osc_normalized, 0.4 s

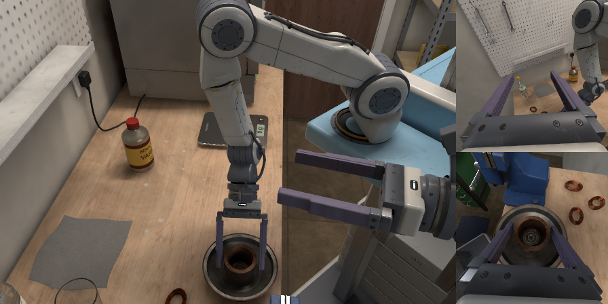R 615 -191 56, 47 53 -71, 74 -67 0, 80. L 639 -62 445, 50 -86 -7, -86 -49 -17, 80. Camera 901 136 775, -46 -58 -67, -78 62 -1

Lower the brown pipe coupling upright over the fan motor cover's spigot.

[-0.159, -0.180, 0.331, 0.000, 0.000, 0.000, -1.00, 0.000, 0.000, 0.000, 0.000, 0.000, 0.000, -1.00]
